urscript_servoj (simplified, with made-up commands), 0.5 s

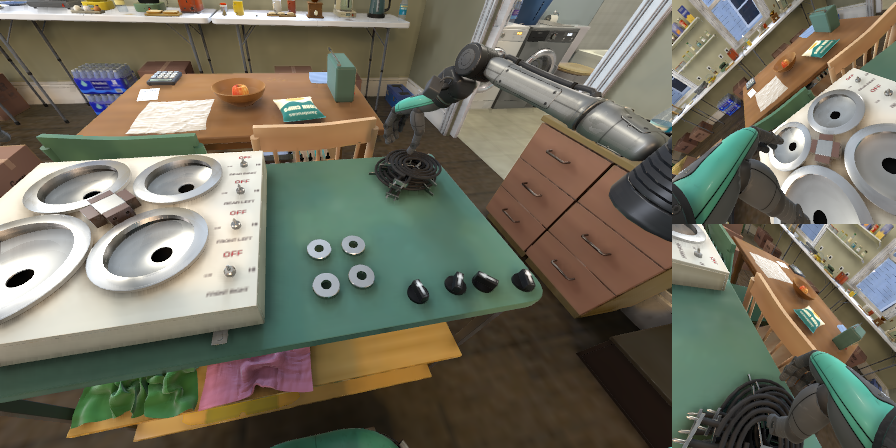R joints 105 43 -87 56 102 -58 -23, 722 -283 897, 1 0 -100, 85 53 1, 49, tips 15 14 124, 21 79 125, 4 78 125, -13 80 121, -28 82 109. L joints 89 82 -47 109 81 -84 25, 517 380 1024, 0 0 -100, -100 0 0, 96, tips 15 12 123, 21 -106 124, 4 -106 125, -13 -107 122, -28 -104 102. Torso joints 157. Base. Head -10 33. Camera 191 -16 1196, 67 -14 -73, -17 -98 4
right: servoj([1.8321, 0.7419, -1.5171, 0.9701, 1.7801, -1.0136, -0.3961])
right: rq_move(124)
right: set_thumb([0.015, 0.014, 0.124])
right: set_index([0.021, 0.079, 0.125])
right: set_middle([0.004, 0.078, 0.125])
right: set_ring([-0.013, 0.080, 0.121])
right: set_little([-0.028, 0.082, 0.109])
left: servoj([1.5514, 1.4344, -0.8269, 1.9108, 1.4171, -1.4606, 0.4410])
left: rq_move(0)
left: set_thumb([0.015, 0.012, 0.123])
left: set_index([0.021, -0.106, 0.124])
left: set_middle([0.004, -0.106, 0.125])
left: set_ring([-0.013, -0.107, 0.122])
left: set_little([-0.028, -0.104, 0.102])
set_torso([0.157])
set_base([0.000, 0.000, 0.0000])
set_head([-0.1735, 0.5756])

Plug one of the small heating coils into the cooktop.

right: servoj([1.8234, 0.7378, -1.4992, 0.9046, 1.7856, -1.0296, -0.4395])
right: set_middle([0.004, 0.079, 0.125])
right: set_ring([-0.013, 0.079, 0.121])
